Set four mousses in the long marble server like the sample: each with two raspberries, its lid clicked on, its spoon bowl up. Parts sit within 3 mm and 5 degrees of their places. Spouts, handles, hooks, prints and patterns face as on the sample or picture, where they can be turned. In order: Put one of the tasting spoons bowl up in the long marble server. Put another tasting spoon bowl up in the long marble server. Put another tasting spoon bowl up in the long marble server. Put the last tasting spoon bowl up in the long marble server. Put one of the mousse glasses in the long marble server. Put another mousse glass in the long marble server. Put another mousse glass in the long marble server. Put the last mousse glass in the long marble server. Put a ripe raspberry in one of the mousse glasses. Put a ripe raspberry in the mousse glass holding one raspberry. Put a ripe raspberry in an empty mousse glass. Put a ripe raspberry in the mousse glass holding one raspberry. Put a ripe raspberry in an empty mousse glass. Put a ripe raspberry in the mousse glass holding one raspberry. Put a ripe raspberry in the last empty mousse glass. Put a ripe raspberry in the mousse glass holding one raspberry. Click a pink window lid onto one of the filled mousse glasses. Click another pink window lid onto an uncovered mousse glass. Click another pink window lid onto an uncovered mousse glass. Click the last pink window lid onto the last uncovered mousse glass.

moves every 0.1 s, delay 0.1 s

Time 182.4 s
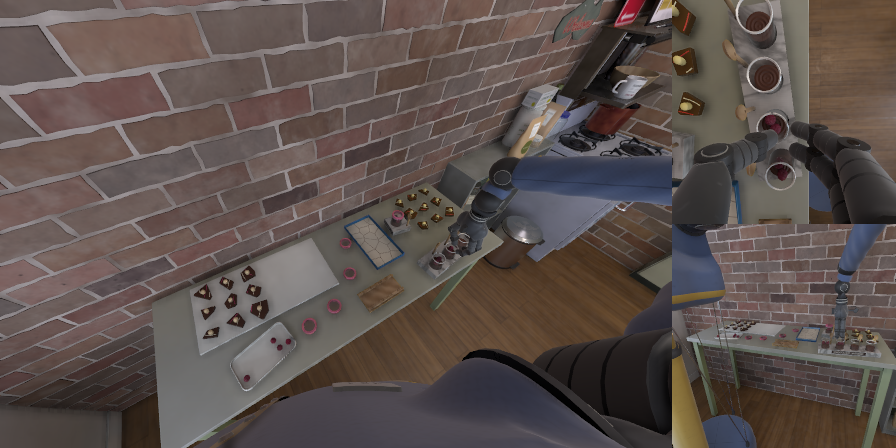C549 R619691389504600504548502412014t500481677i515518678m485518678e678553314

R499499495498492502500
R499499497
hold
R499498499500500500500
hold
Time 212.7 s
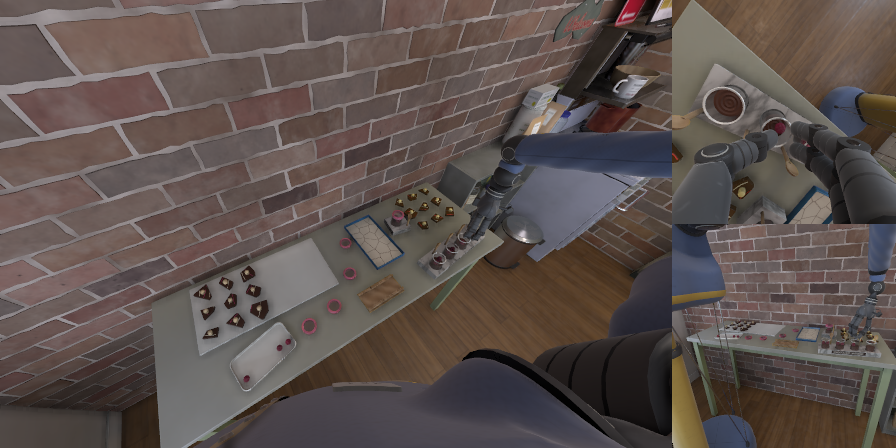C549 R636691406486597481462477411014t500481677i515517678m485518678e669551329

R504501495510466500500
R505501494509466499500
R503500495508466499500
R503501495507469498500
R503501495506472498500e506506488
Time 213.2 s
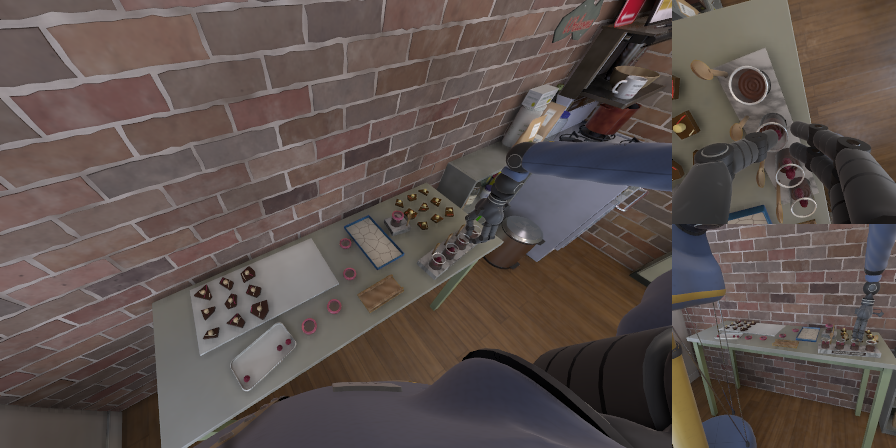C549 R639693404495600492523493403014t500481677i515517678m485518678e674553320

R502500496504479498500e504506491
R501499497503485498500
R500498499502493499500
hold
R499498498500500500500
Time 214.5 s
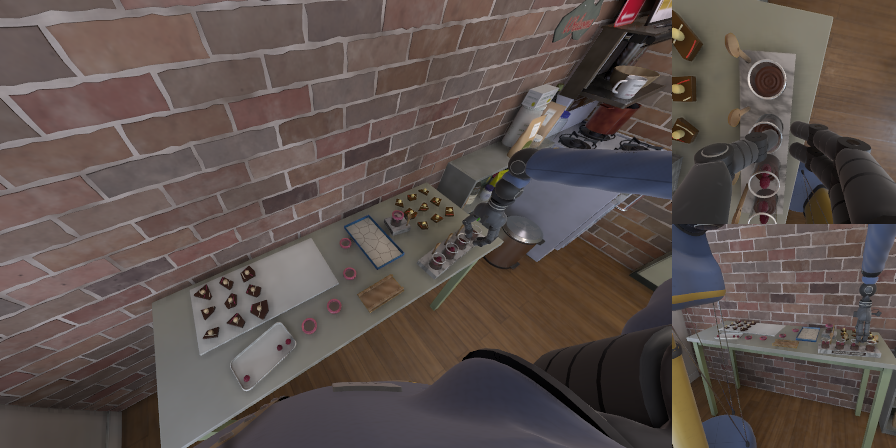C549 R640695404500600500560500420014t500481677i515517678m485518678e677554316

R499509499
R499506499
R499503499
R499501498
hold
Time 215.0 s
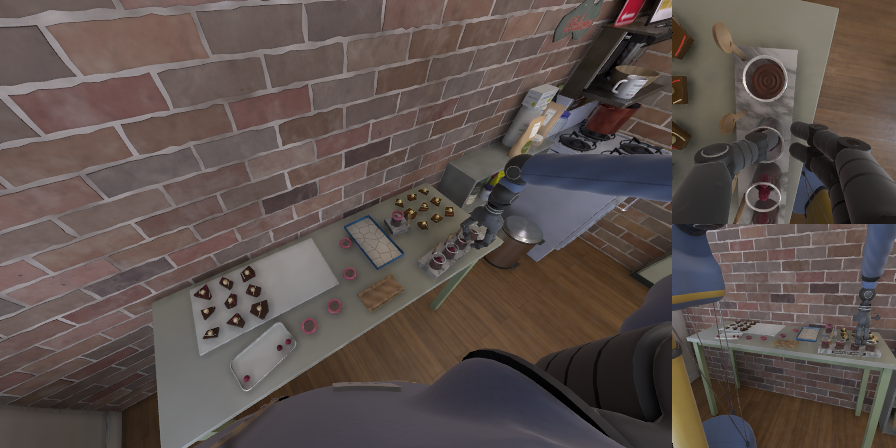C549 R640700404500600500560500420014t500481677i515517678m485518678e676555318

hold
hold
R499498498
R498498497
R497498497
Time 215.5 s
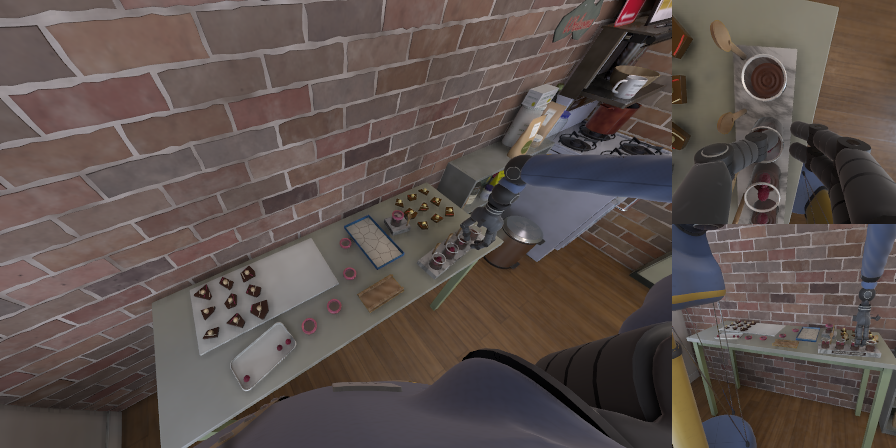C549 R640700403500600500560500420014t500481677i515517678m485518678e676556318

R497498497
R497498498
R497498498
hold
hold
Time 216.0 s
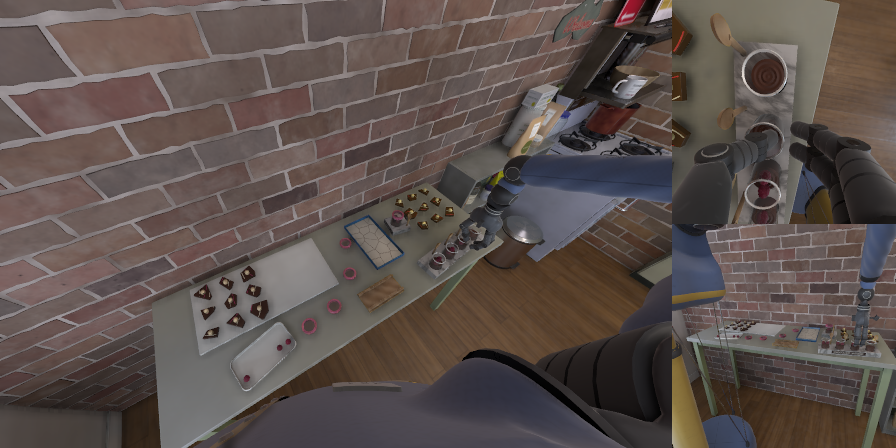C549 R639700403500600500560500420014t500481677i515517678m485518678e676556318

hold
R500491499
R500485499
R497482497
R494483495
R490488493
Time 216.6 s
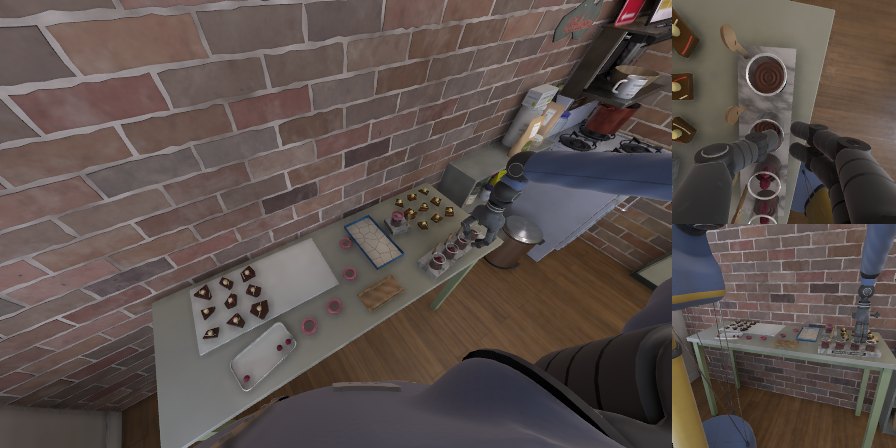C549 R639695402500600500560500420014t500481677i515517678m485518678e677555315

R487494492
R491497495500500500500
hold
hold
hold
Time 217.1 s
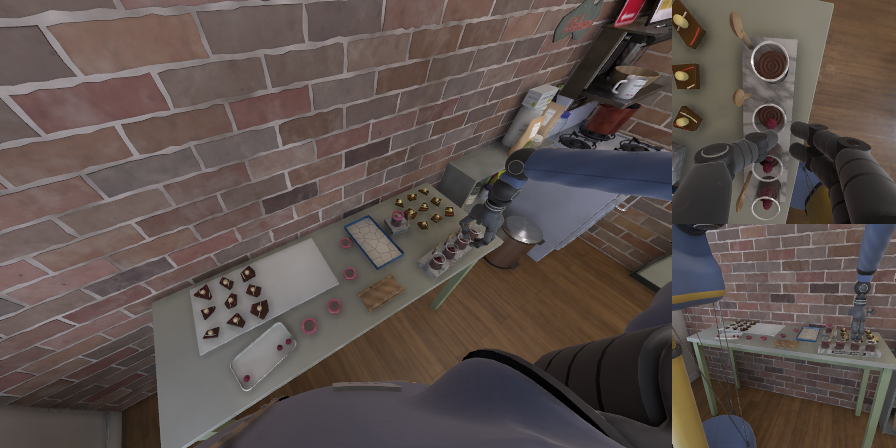C549 R635692400500600500560500420014t500481677i515517678m485518678e678554314

R499498498
hold
hold
R488497491500501500500
R476497481500502500500
R464496472500503499500e501499499
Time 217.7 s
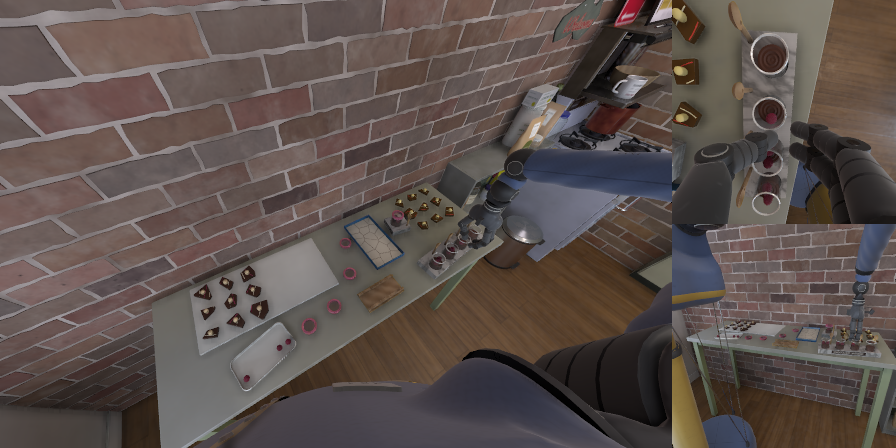C549 R633692399500600500560500420014t500481677i515517678m485518678e678554314

R455495466500504499500e500500500
R451495463500505500500e499499503
R451496462499505500500e497500506
R451495463499504500500e495503509
R450496464499504500500e493502514
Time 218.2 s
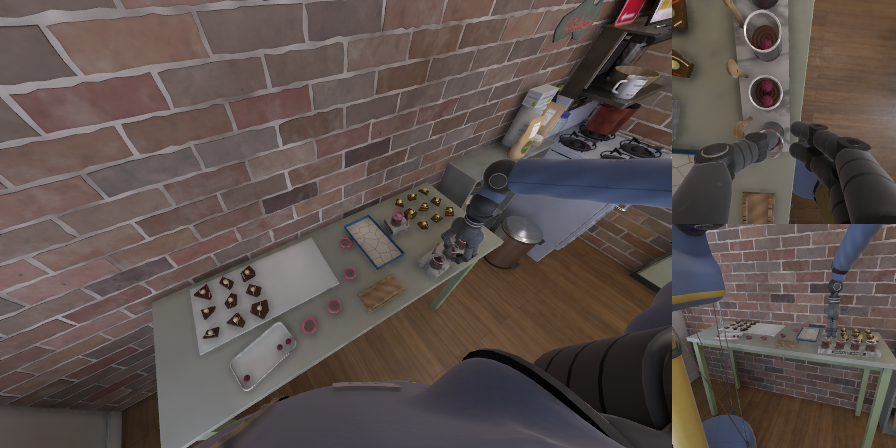C549 R607690379502600500552499415014t500481677i515517678m485518678e678554314

R449496465499504500500e488500521
R448497467499504499500
R447498469500505499500
R445499470500505500500
R446499470499504500500e470504540
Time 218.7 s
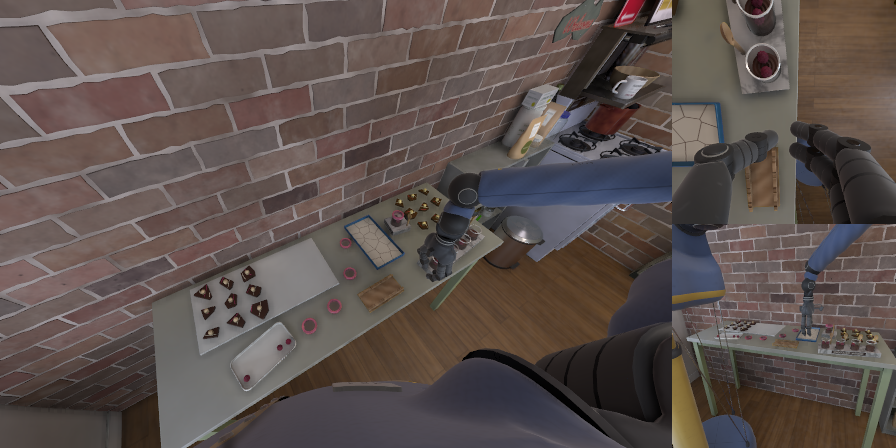C549 R579689360503600500545499411014t500481677i515517678m485518678e670555328

R445498471499504500500e464503544
R445498471499504500500e459507544
R445499470500505500500e453508545
R447499471500505499500
R448498473499504499500
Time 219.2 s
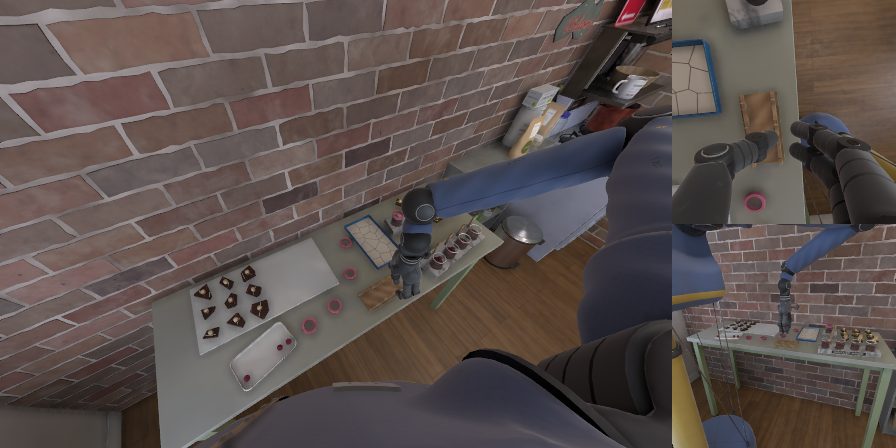C549 R550689344504600500537498407014t500481677i515517678m485518678e646558355

R449499473499504500500
R452499474500504500500e441511533
R453499474500504500500e438510530
R452499474500504499500e435510529
R452499475500504499500e434511524
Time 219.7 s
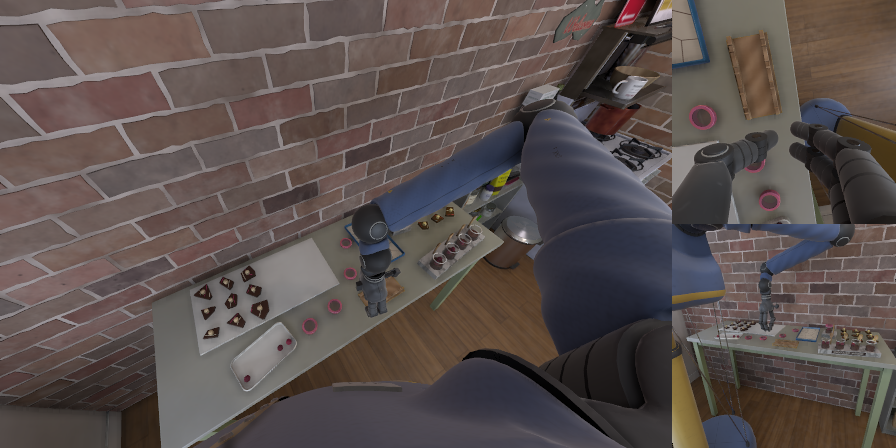C549 R526689331505600499530498405014t500481677i515517678m485518678e610564377

R452500476500503500500e437511518
R453503476500503500500e436513513
R450506477500504499500e433516510
R447510479500504499500e434517506
R446513480500504500500e437519500
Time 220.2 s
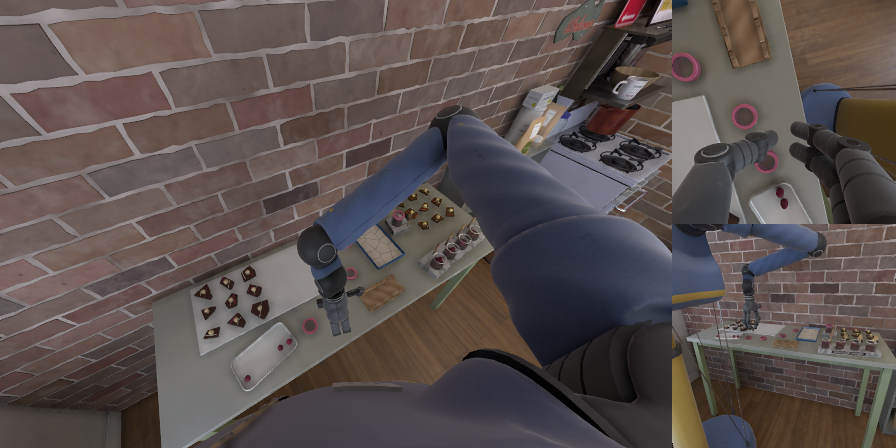C549 R497691317507600498523497403014t500481677i515517678m485518678e569571387

R445515480500505500500e439520496
R444515481501505500500
R445515480501504500500e442518490
R448514481500504500500e439497490
R453513484500503500500e436476490
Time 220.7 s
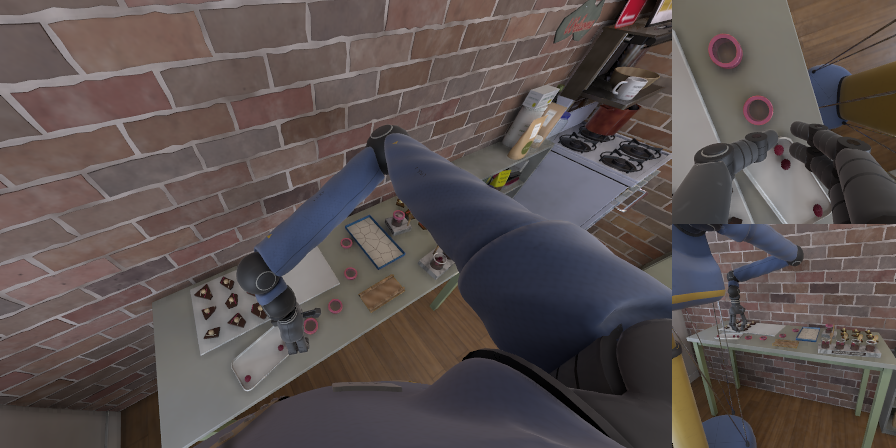C549 R467700306508600498514497401014t500481677i515517678m485518678e532582384

R466513489501502500500e454481492
R480513493500502501500e479499493
R492508497e498505498
hold
hold
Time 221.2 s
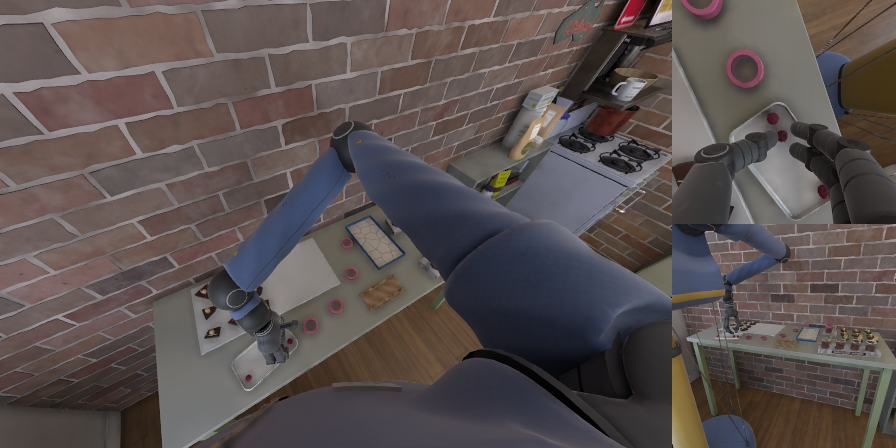C549 R455706302508600498510497401014t500481677i515517678m485518678e510577379

R500499499
hold
hold
hold
hold
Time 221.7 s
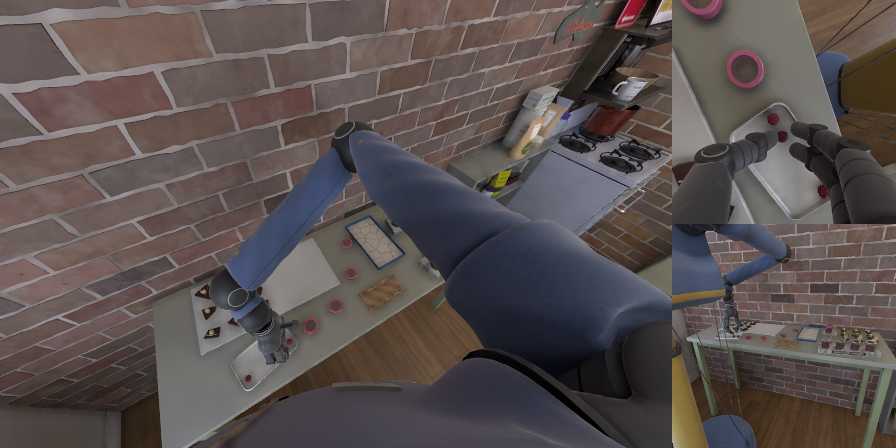C549 R455706302508600498510497401014t500481677i515517678m485518678e510577379

hold
hold
hold
R500500499
hold
hold
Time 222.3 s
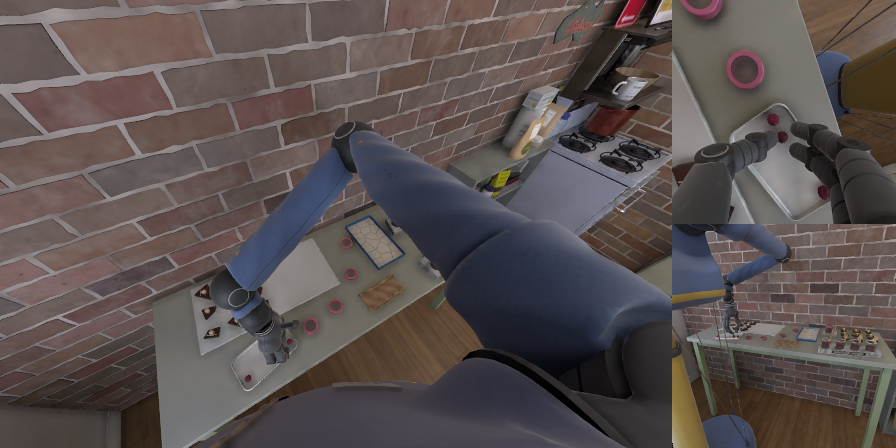C549 R455706302508600498511497401014t500481677i515517678m485518678e511577379

hold
R498505499
R498511500
R499511499
R499508499
hold
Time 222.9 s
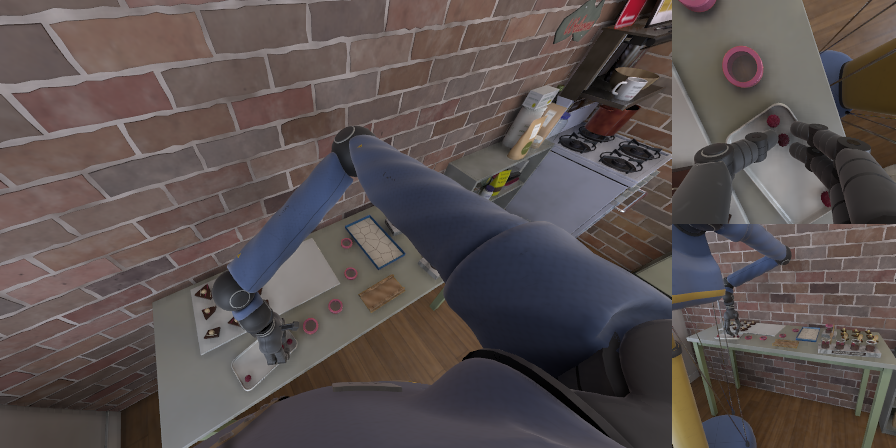C549 R455710302508600498510497401014t500481677i515517678m485518678e511580379

hold
hold
Rt500506500i500496500m500495500
hold
Rt500506500i500496500m500495500
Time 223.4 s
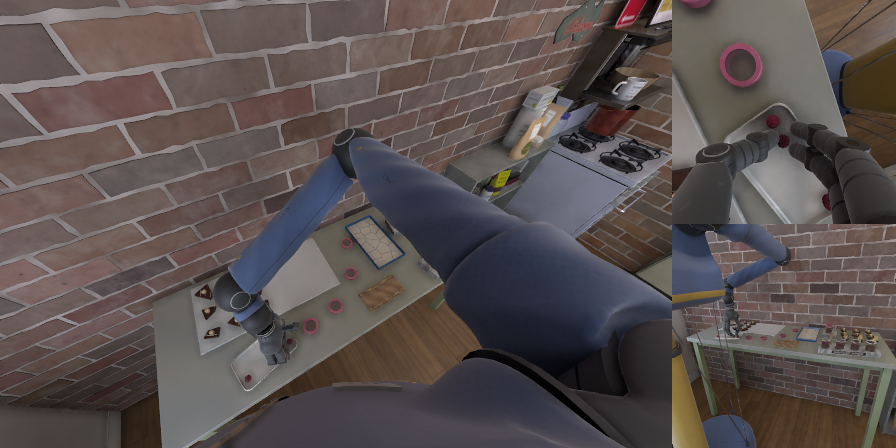C549 R455711302508600498510497401012t500482677i515517678m485517678e511581379

Rt500506500i500495500m500495500
Rt500506500m500495500
Rt500501499i500495500m500500499
Ri500495500m500500499
Rt500504498i500500499m500496498
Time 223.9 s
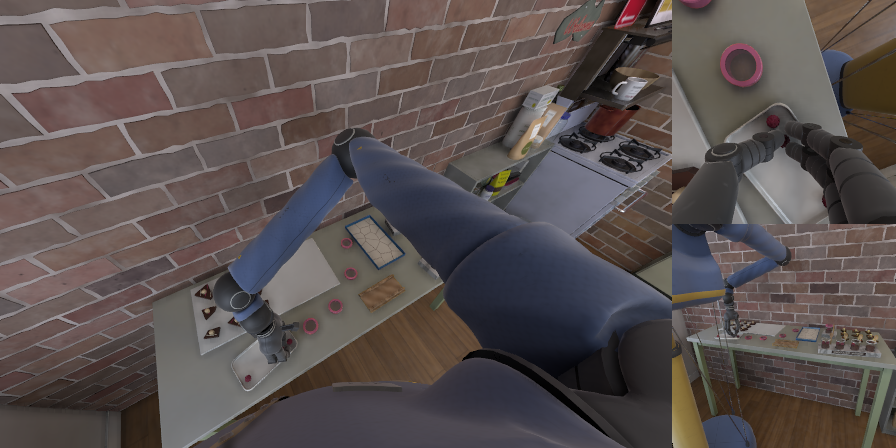C549 R454711302508600498510497401000t500489677i515509678m485513678e511581379

Rm500496499
Ri500502500
hold
hold
R503489500
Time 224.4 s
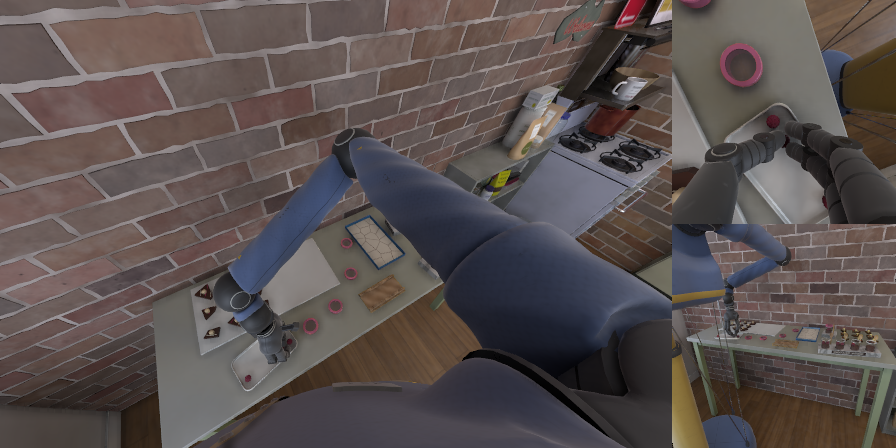C549 R454711302508600498510497401000t500490676i515510678m485513678e511581379

R510479503501501499500
R526477508501502499500
R542479512501503499500
R551479517501504499500e548477515
R554480517501504498500e551476514
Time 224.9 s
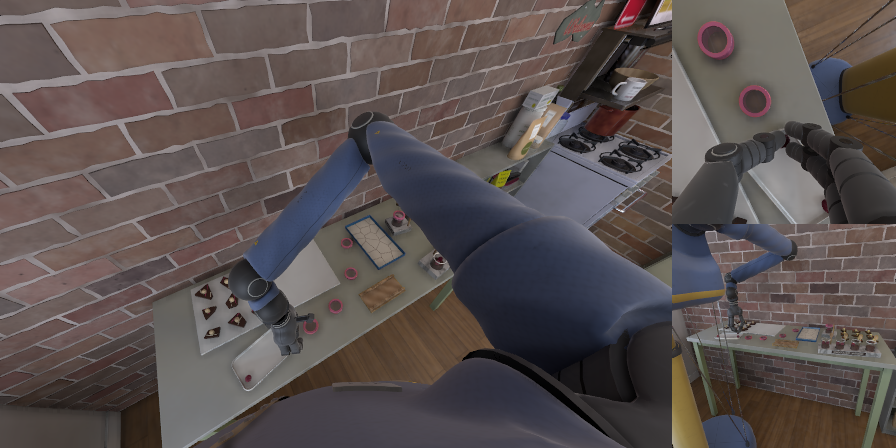C549 R469701307508600499507499400000t500490676i515510678m485513678e521573383

R554479517501504498500e555477511
R553479517501504498500e558475509
R554481518501504498500
R554483520501504498500
R554487522502504498500
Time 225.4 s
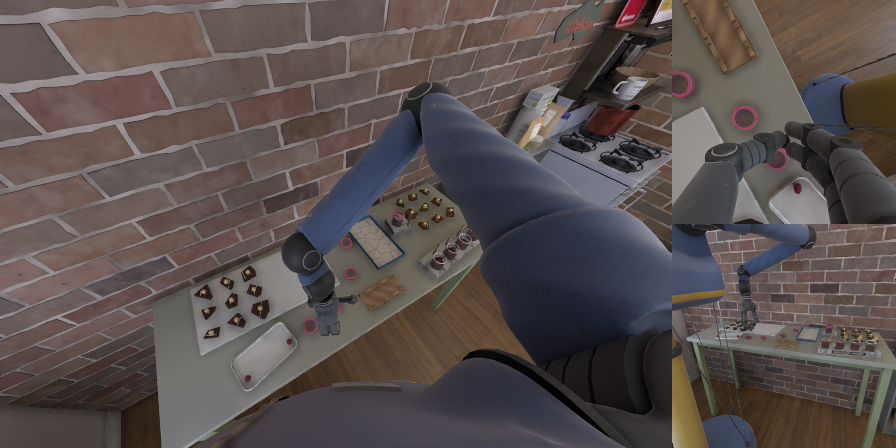C549 R499690318510599500499500400000t500490676i515510678m485513678e551560389

R554491525502504498500e572480494
R552495526501504498500
R551498527501504498500
R552499528502504498500
R553499529502504498500e574488474
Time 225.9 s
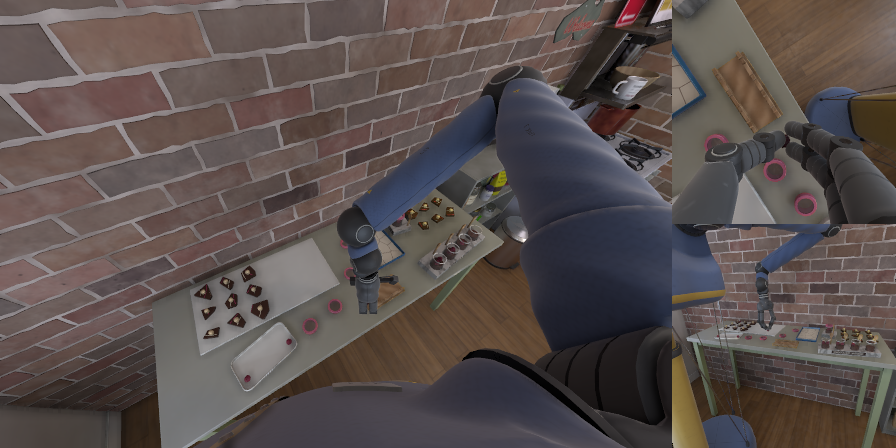C549 R525688331512599502492503400000t500490676i515510678m485513678e591551384

R552499528502503498500e570487470
R551498528502503498500e568490466
R551498528502504499500e567494461
R551498528502504499500e562494459
R552499527502504499500e556495458
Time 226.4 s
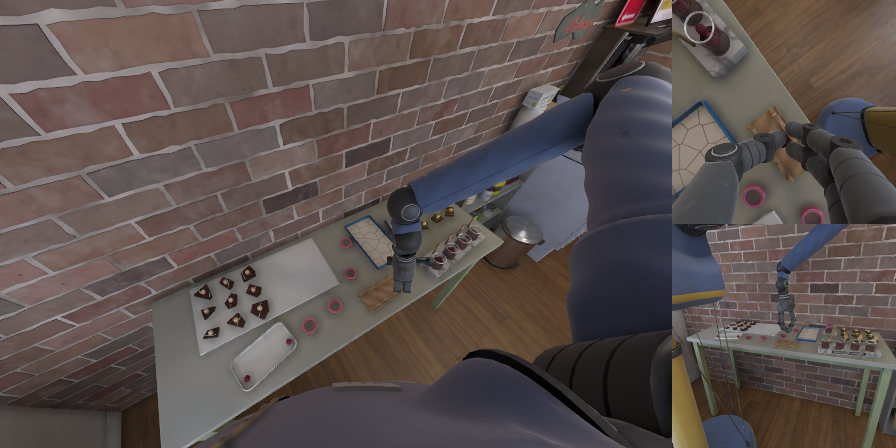C549 R557687350515599504485506401000t500490676i515510678m485513678e630545367

R552498528503504498500
R552499528503504498500
R551499529502504499500e544501456
R551499529502504499500e539506457
R550498530503504498500e538519455
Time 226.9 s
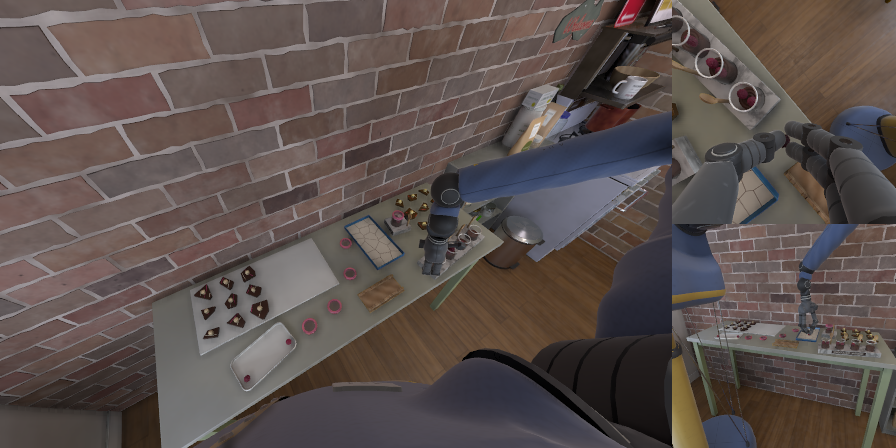C549 R586688367516599506477509403000t500490676i515510678m485513678e657544344

R548498532503504498500
R548498535502504499500e522511470
R546499537502503499500e515507479
R546499538503503498500e510503485
R544498537503504498500e506502491
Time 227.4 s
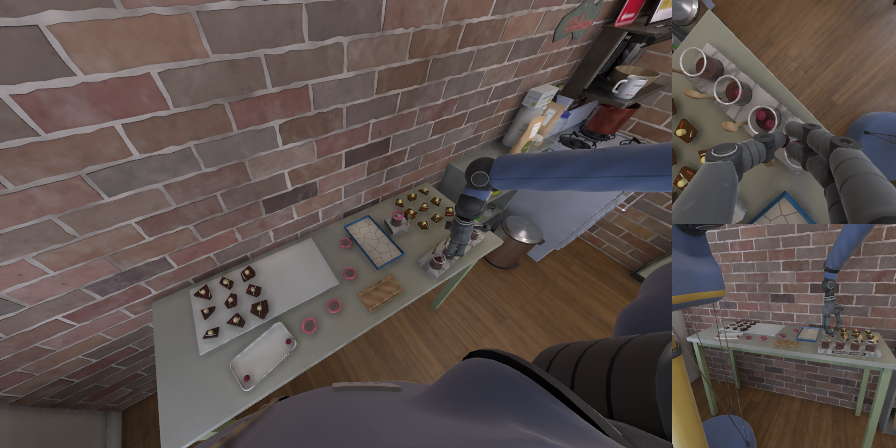C549 R613688387518598507471512405000t500490676i515510678m485513678e671549326

R542498536503504499500
R538498532503503499500e505508494
R533499527503503499500e503508496
R522502518502502499500
R511504511
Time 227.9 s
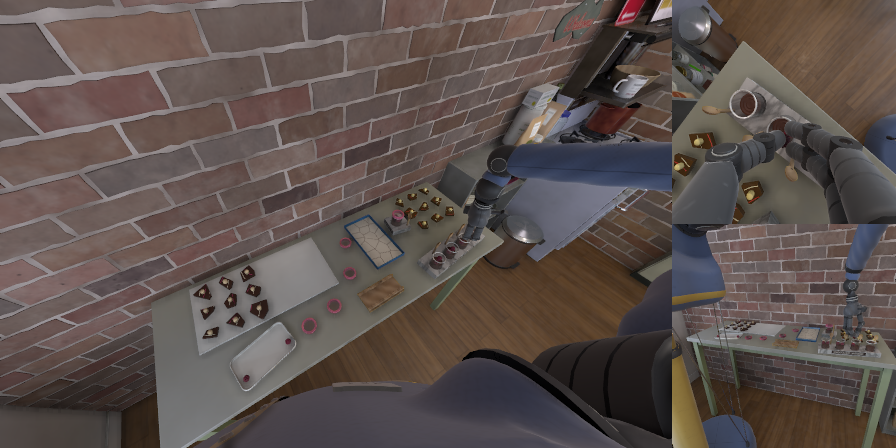C549 R635688405520598509464516408000t500490676i515510678m485513678e674551321

R504503505
R500500500501500499500
hold
hold
hold
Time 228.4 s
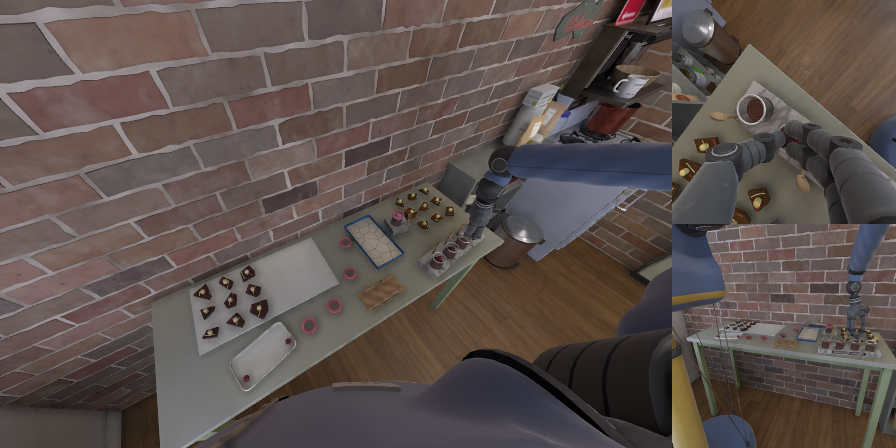C549 R637689407521597510464517408000t500490676i515510678m485513678e674551322

hold
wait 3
R498497499
hold
hold
hold
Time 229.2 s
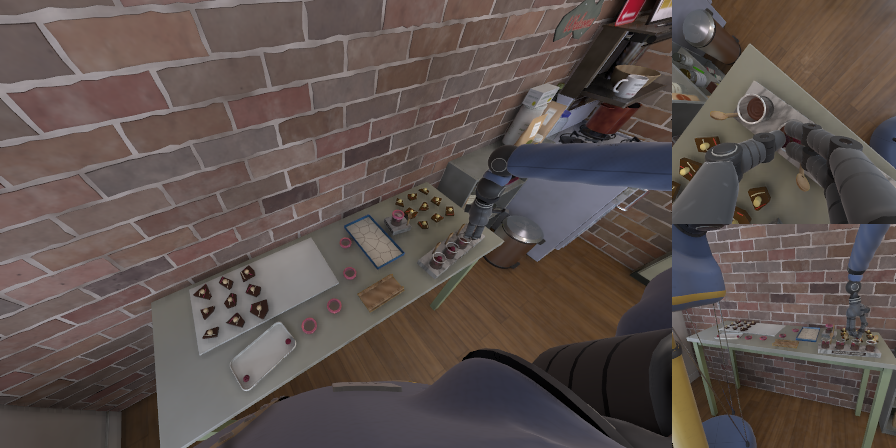C549 R637689408521597510464517408000t500490676i515510678m485513678e673551322

R499503497
R499507496
R499508497
R499506499
R499503499
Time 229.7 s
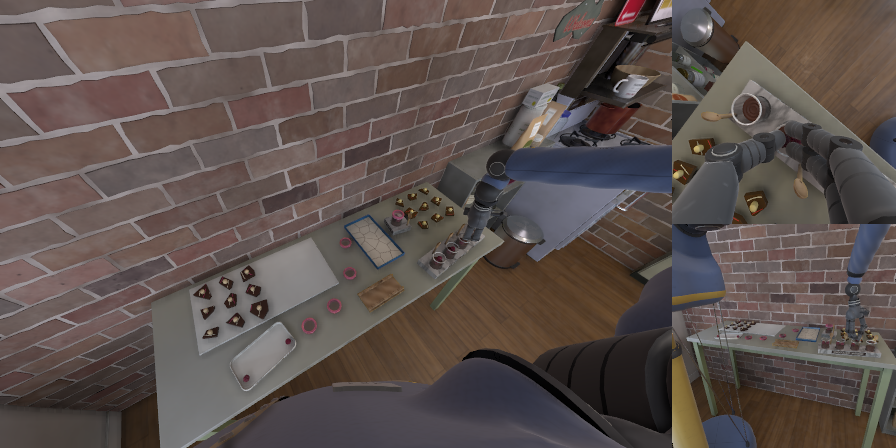C549 R637692407521597510464517408000t500490676i515510678m485513678e673552323

hold
hold
hold
Rt500501500m500498499
Rt500501500m500499500
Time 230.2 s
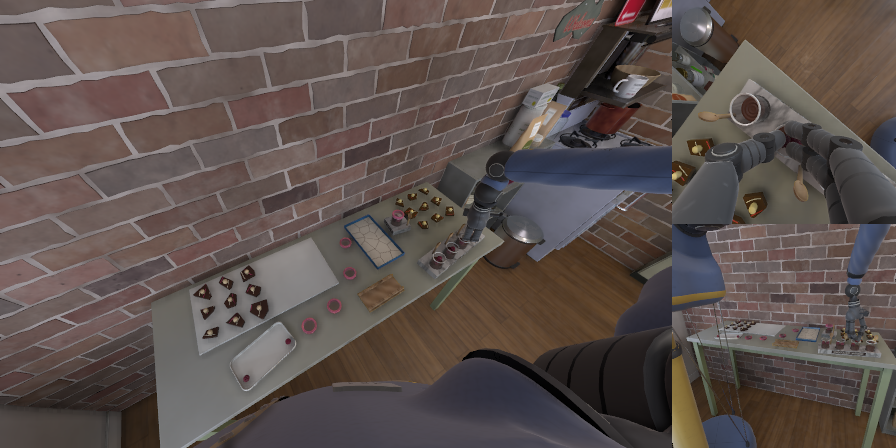C549 R637693407521597510464517408000t500490676i515510678m485513678e673553323

Rt500499500i500502500m500502500
Rt500497500i500503500m500503500
Rt500496500i500505500m500504500
Rt500492500i500506500m500505500
Rm500502500
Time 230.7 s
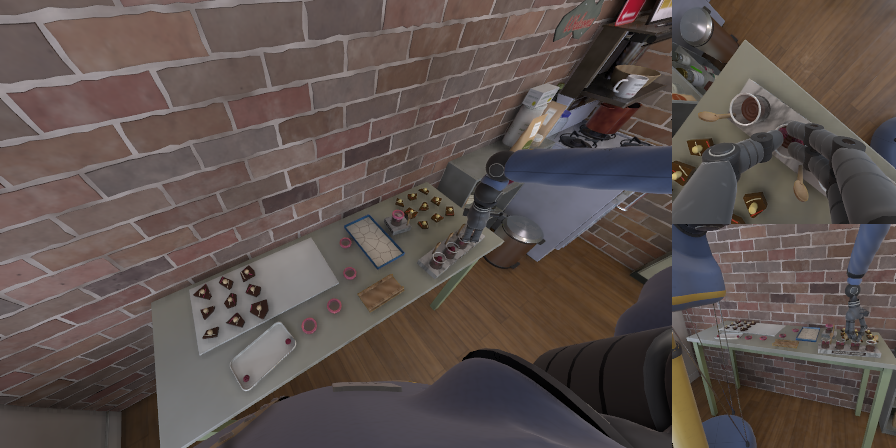C549 R637693407521597510464517408004t500488677i515513678m485516679e673553323

hold
hold
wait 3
R493488495
R485479491500501500500
R469481483499501501500
